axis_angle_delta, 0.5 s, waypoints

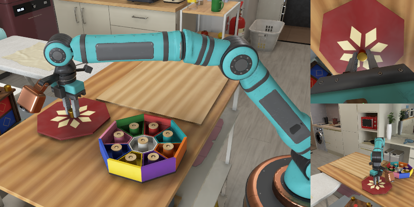R 890 416 29, 0 0 -100, -98 18 0, 27. Base. Camera 288 1107 579, 34 -79 -52, -93 -38 -2

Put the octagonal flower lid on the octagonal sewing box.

position: -1.4 0.4 5.1; rotation: -0.20 0.31 0.93 0.3; gripper: 0.0
base: 0.0 0.0 0.0
